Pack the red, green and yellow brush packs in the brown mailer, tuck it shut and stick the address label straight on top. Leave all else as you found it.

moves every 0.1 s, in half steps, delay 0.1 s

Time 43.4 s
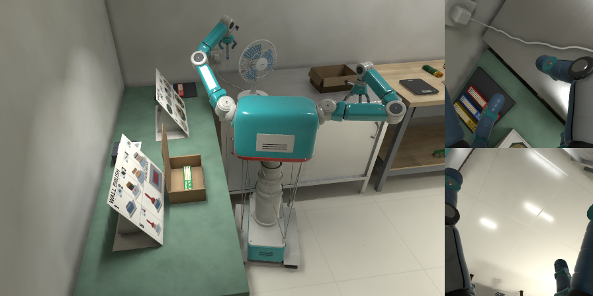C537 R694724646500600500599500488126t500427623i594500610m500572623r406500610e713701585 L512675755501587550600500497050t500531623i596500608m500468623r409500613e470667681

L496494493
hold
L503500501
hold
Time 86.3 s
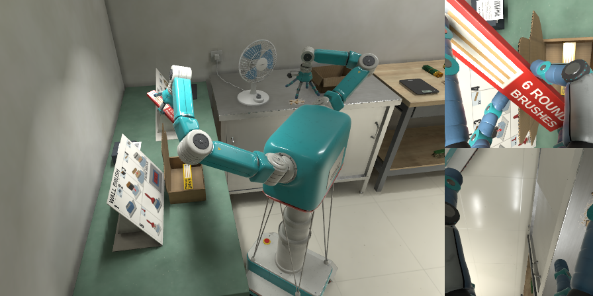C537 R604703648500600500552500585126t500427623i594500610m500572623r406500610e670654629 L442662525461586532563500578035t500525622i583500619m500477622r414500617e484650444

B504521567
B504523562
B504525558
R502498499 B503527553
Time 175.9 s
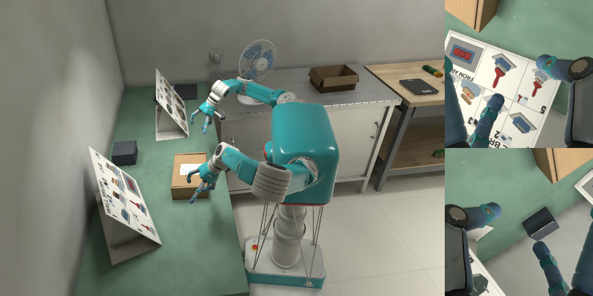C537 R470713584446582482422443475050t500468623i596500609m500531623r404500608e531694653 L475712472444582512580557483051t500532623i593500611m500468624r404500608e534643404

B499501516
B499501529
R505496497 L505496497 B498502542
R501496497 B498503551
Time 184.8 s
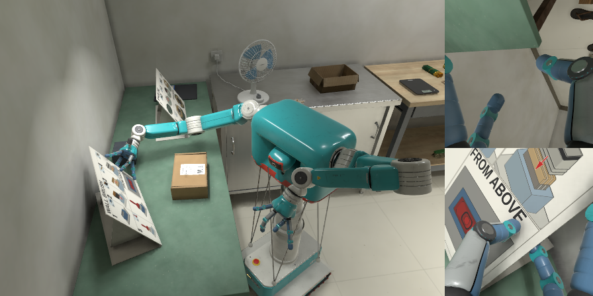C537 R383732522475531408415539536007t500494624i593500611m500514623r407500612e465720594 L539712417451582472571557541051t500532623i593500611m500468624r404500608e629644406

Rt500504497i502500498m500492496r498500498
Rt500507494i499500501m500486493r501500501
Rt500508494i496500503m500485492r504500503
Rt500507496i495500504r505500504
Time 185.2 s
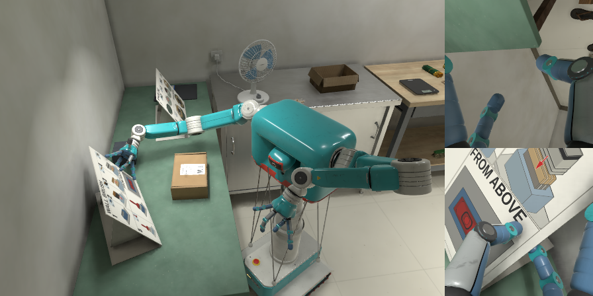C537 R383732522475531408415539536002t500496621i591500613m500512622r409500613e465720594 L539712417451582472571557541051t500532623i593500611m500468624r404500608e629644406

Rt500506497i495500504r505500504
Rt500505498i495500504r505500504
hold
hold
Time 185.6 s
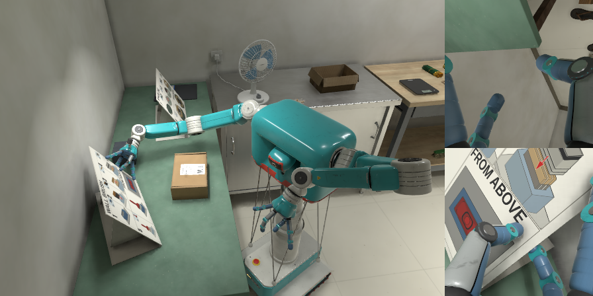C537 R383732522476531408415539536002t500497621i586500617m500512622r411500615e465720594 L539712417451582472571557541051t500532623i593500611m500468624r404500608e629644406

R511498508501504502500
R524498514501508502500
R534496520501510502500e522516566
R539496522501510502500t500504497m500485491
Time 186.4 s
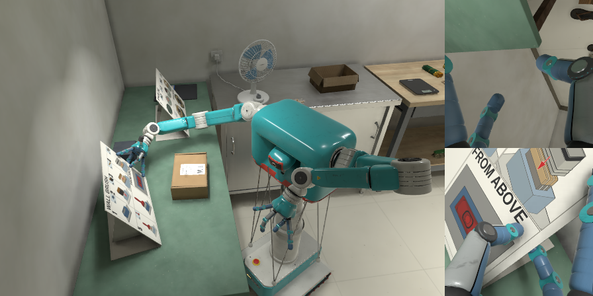C537 R395732529464533413420537547002t500497621i585500618m500512622r412500616e473723616 L539712417451582472571557541051t500532623i593500611m500468624r404500608e629643406

R544496517501510502500
R543496516503510501500t500503498m500485491r503500502
R542496514503510501500
R543498513502510504500
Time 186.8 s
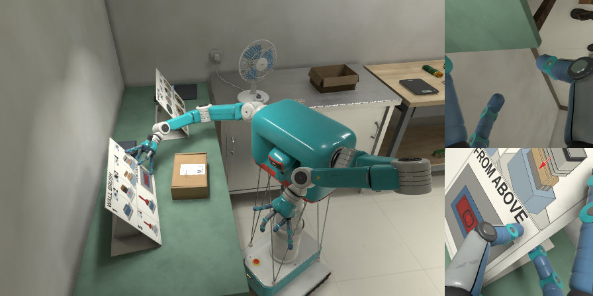C537 R404732532457534417424536554002t500497620i585500617m500512622r413500616e478718627 L539712417451582472571557541051t500532623i593500611m500468624r404500608e629643406

R543498513502510504500t500503499
R542498511503508501500m500484491e518460538
R539498509502508499500r503500502e515472528
R532498508502506499500t500502499
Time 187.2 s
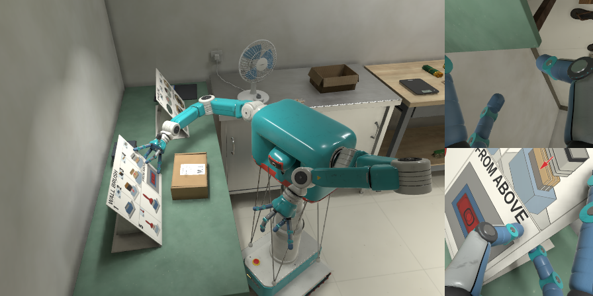C537 R413732535451535420428535560001t500497621i585500617m500512622r414500616e482711635 L539712417451582472571557541051t500532623i593500611m500468624r404500608e629643406

R518498504501504502500m500484490
hold
hold
R501498502
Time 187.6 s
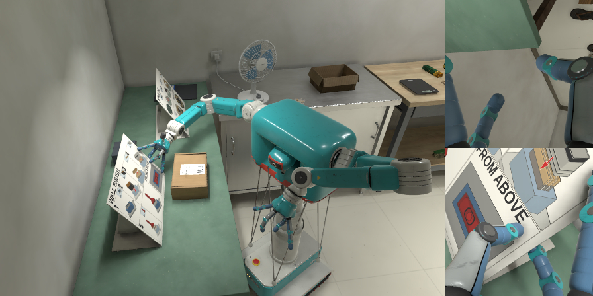C537 R415732535449535421429535561002t500497621i585500617m500512622r414500617e483712636 L539712417451582472571557541051t500532623i593500611m500468624r404500608e629644406

hold
Rt500502499m500488493r502500501
Rt500501500m500496498r501500500
Rt500499500m500501500r499500500
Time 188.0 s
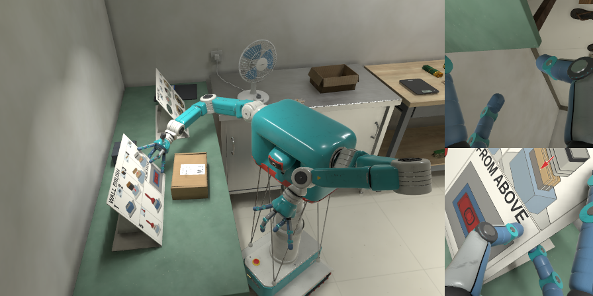C537 R415732535449535421429535561002t500497621i585500617m500512623r414500617e483712636 L539712417451582472571557541051t500532623i593500611m500468624r404500608e629644406

Rt500498500m500502500r501500501
Rt500496500m500503500r501500501
Rt500495500m500503499
Rt500483501i506500496m500512499r498500499
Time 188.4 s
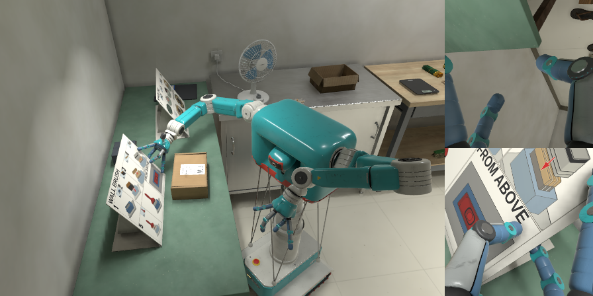C537 R415732535449535422429535562009t500494621i585500618m500516623r414500617e483712636 L539712417451582472571557541051t500532623i593500611m500468624r404500608e629644406

Rt500482502m500513500r492500493
Rt500485502m500510501r491500493
Ri505500496m500503501
R501496502t500497500i505500495r494500495
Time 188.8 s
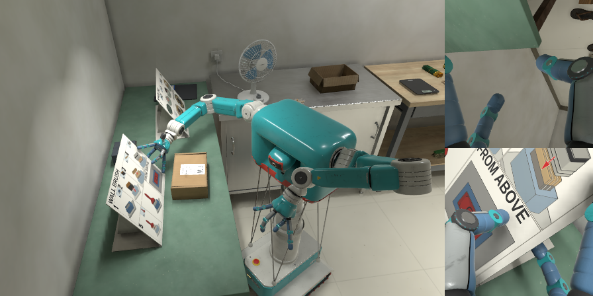C537 R415732535449535422429534562038t500476623i591500613m500527623r406500611e483712636 L539712417451582472571557541051t500532623i593500611m500468624r404500608e629644406

R499496514i505500495
R500494530t500499500
R504488546r499500499
R508482553t500495500m500504500
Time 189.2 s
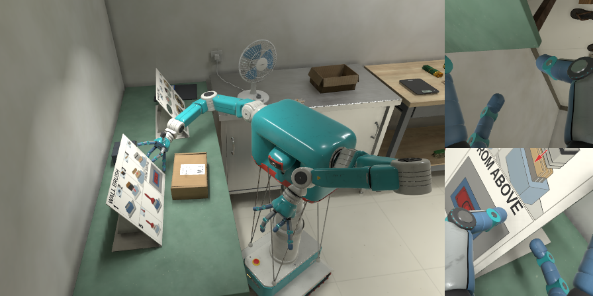C537 R415731541449535422429534562038t500475623i595500609m500526623r404500609e486706640 L539712417451582472571557541051t500532623i593500611m500468624r404500608e629644406

R513472545507494505500t500489500m500511500
R514466531515490510500
R517462518521486514500t500493500
R517462511525482516500
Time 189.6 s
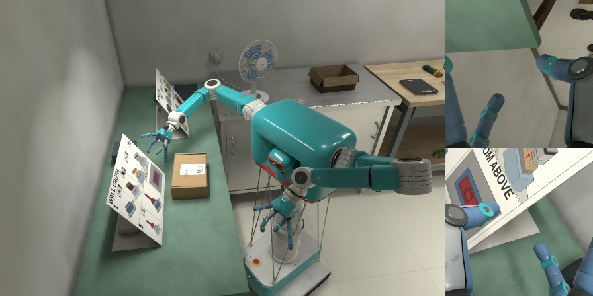C537 R418725549452540422423524559058t500464623i596500608m500536623r405500610e490693645 L539712417451582472571557541051t500532623i593500611m500468624r404500608e629644406

R517462507526480518500
R517462507527478520500
R517462507527480520500
R517462507526480518500
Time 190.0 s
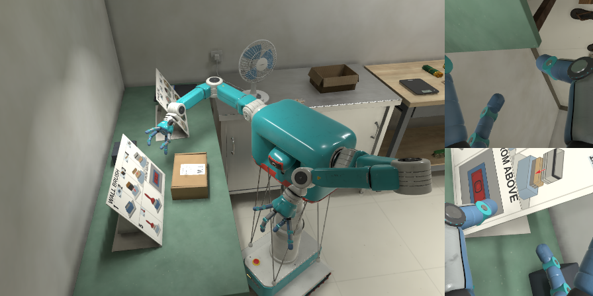C537 R421717550458548423413502549060t500463623i596500608m500537623r405500610e491690646 L539712417451582472571557541051t500532623i593500611m500468624r404500608e629644406

R518462504526480518500
R518460504527480520500
R519460506527480520500
R517462507526480518500
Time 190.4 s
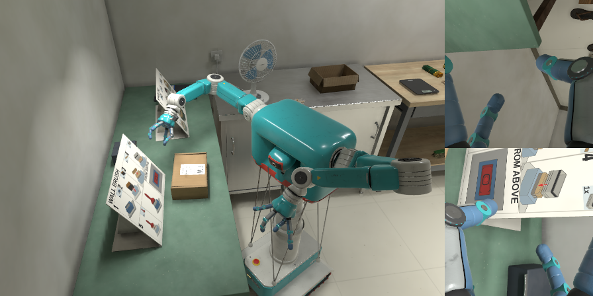C537 R425709551462558428408481533060t500463623i596500608m500537623r405500610e491686645 L539712417451582472571557541051t500532623i593500611m500468624r404500608e629644406

R517462507526480518500
R516460505526480518500
R518464504526482518500
R516468505522484515500
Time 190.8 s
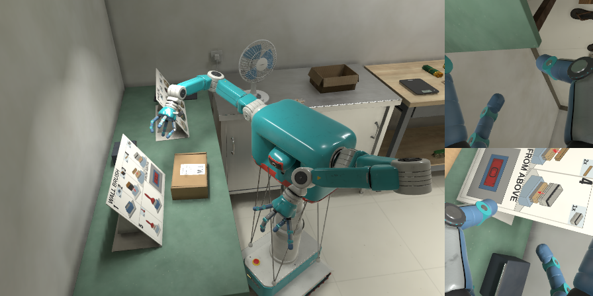C537 R429702552465566434408464514060t500463623i596500608m500537623r405500610e491680644 L539712417451582472571557541051t500532623i593500611m500468624r404500608e629644406

R511474503516488512500i500500501
R508482502511492508500
Ri501500500
R503496501501498502500
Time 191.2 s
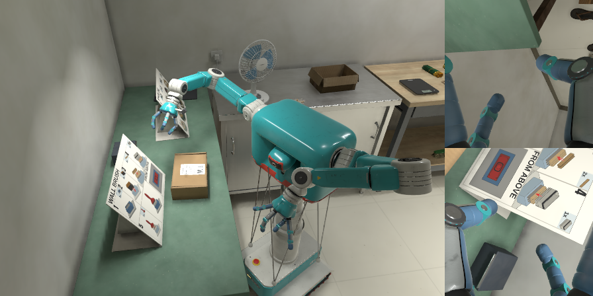C537 R431698552465570438409458504060t500463623i596500608m500537623r405500610e491678643 L539712417451582472571557541051t500532623i593500611m500468624r404500608e629644406

hold
hold
hold
hold
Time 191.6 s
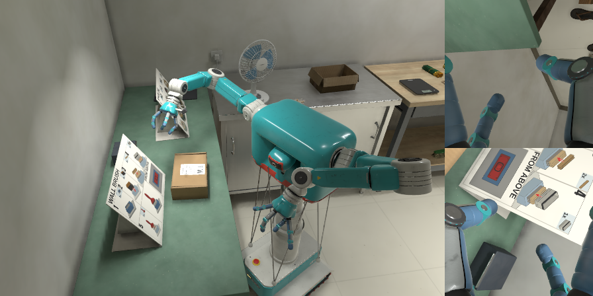C537 R431698552465570437410457504060t500463623i596500609m500537623r405500610e491678643 L539712417451582472571557541051t500532623i593500611m500468624r404500608e629644406

hold
hold
hold
hold
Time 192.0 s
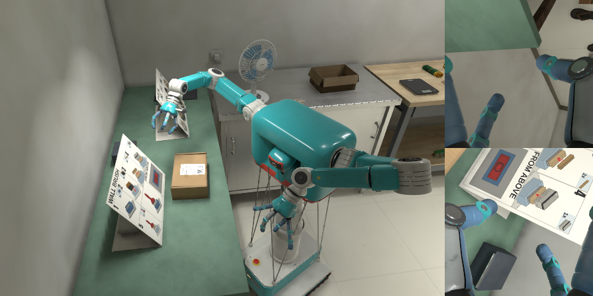C537 R431698552465570437410457504060t500463623i596500609m500537623r405500610e491678643 L539712417451582472571557541051t500532623i593500611m500468624r404500608e629644406

hold
hold
hold
hold
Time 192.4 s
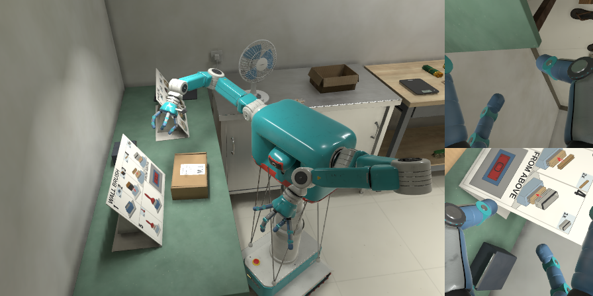C537 R431698552465570437410458504060t500463623i596500609m500537623r405500610e491678643 L539712417451582472571557541051t500532623i593500611m500468624r404500608e629644406

hold
hold
hold
hold
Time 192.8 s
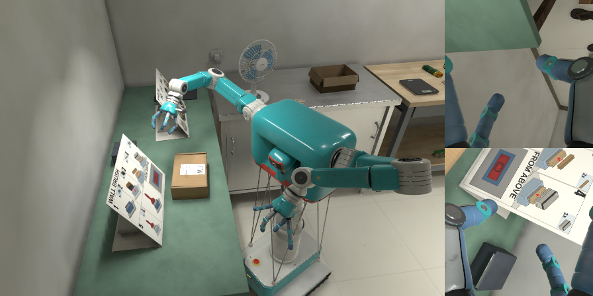C537 R431698552465570437410458504060t500463623i596500609m500537623r405500610e491678643 L539712417451582472571557541051t500532623i593500611m500468624r404500608e629644406

done
